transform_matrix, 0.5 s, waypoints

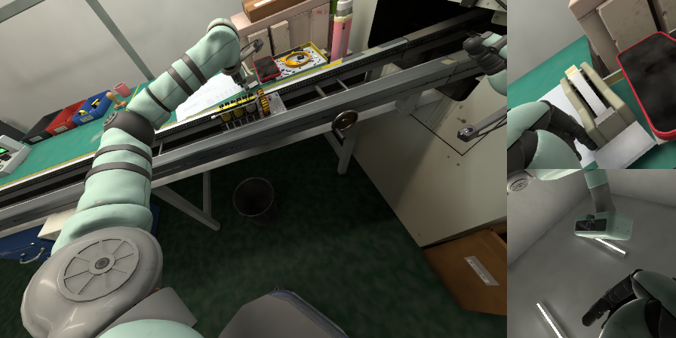R 606 -6 959, 11 88 47, -84 -17 52, 9, tips 13 24 104, 13 55 105, 6 36 62. L 689 469 804, 18 -7 -98, -46 -89 -2, 24, tips 13 -14 104, 13 -64 105, 5 -37 62. Camera 290 55 1101, 35 50 -79, 55 -79 -27
right matrix: -0.535 -0.837 0.115 0.606 0.452 -0.169 0.876 -0.006 -0.714 0.521 0.468 0.959; gripper: 0.009; thumb: 0.013 0.024 0.104; index: 0.013 0.055 0.105; middle: 0.006 0.036 0.062
left matrix: 0.871 -0.459 0.177 0.689 -0.454 -0.888 -0.068 0.469 0.189 -0.021 -0.982 0.804; gripper: 0.024; thumb: 0.013 -0.014 0.104; index: 0.013 -0.064 0.105; middle: 0.005 -0.037 0.062

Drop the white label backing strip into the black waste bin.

right matrix: -0.535 -0.837 0.115 0.606 0.452 -0.169 0.876 -0.007 -0.714 0.521 0.469 0.959; thumb: 0.013 0.025 0.104; index: 0.013 0.056 0.105
left matrix: 0.871 -0.458 0.178 0.689 -0.453 -0.889 -0.066 0.469 0.189 -0.023 -0.982 0.804; gripper: 0.015; thumb: 0.013 -0.020 0.103; index: 0.013 -0.058 0.104; middle: 0.005 -0.037 0.059
